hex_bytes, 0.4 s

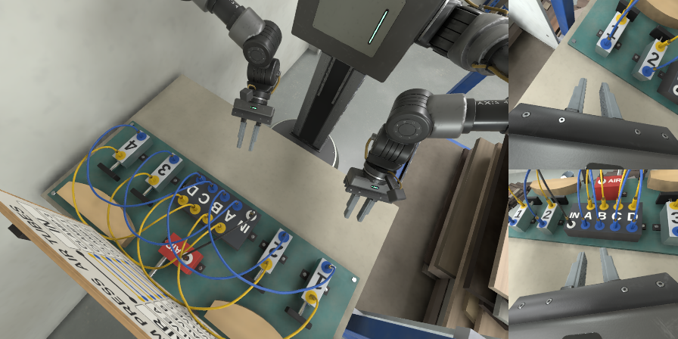R 17 620 364, -20 61 -76, -97 0 25, 24. L 302 617 166, -14 84 -53, -97 0 25, 24. Base. Camera 768, 6 91 42, 100 -7 0

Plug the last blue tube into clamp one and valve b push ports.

done
